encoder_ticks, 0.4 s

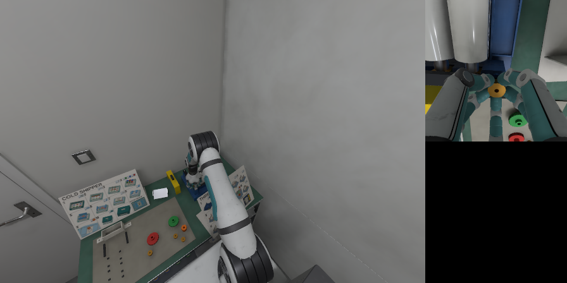R joints 11 55 91 1 34 -141, 622 -105 143, 0 1 -100, -64 77 0, 20, tips 0 -18 146, 17 -7 146, 11 14 146, -10 14 146, -16 -5 145. Torso joints 872. Base. Camera 17 138 1033, 67 -44 -60, -55 -83 0
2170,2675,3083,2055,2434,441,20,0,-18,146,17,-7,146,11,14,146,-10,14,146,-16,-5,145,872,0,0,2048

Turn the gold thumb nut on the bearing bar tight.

2169,2673,3084,2053,2433,1001,5,0,-7,140,1,1,136,1,2,137,0,1,137,-2,-2,137,872,0,0,2048
